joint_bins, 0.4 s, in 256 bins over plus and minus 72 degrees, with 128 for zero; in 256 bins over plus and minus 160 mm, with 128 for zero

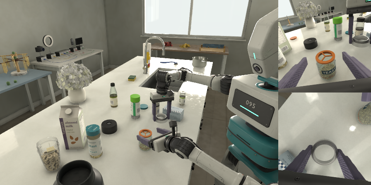R joints 80 66 -67 110 -89 105 -43, 415 -332 85, 0 0 -100, 100 -6 0, 75. L joints 65 16 -70 83 -86 33 -31, 549 -174 111, 22 -91 -34, -97 -23 0, 107. Torso joints 372. Base. Camera 818 550 686, -26 -87 -41, -96 30 -1

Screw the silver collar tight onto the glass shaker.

128 128 128 128 128 128 128 131 121 116 127 112 130 124 113 213 128 128 128 128
